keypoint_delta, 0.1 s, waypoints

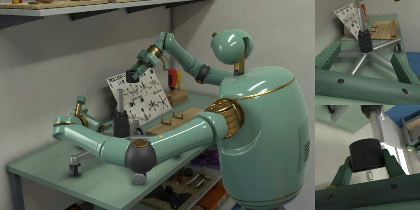R -114 385 1622, -70 63 -33, 42 0 -91, 57. L -227 472 1327, 33 16 93, 86 34 -37, 100. Base. Camera 750, -1 31 95, 100 2 0

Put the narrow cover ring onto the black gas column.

R470496458502499501487499516 L499501500501499500502498500 B500500500
